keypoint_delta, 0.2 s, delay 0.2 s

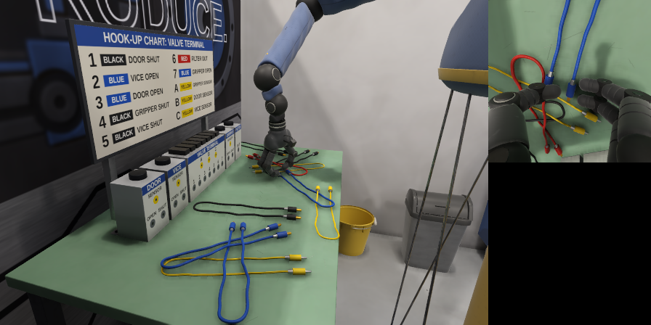R 135 416 1068, 9 99 14, -83 16 -53, 27, tips 0 -26 158, 15 24 160, -15 24 160. Base. Camera 1287, 0 33 94, 100 0 0

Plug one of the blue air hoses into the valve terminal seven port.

R501517498503500502495501498i500500500m500500500 B500500500
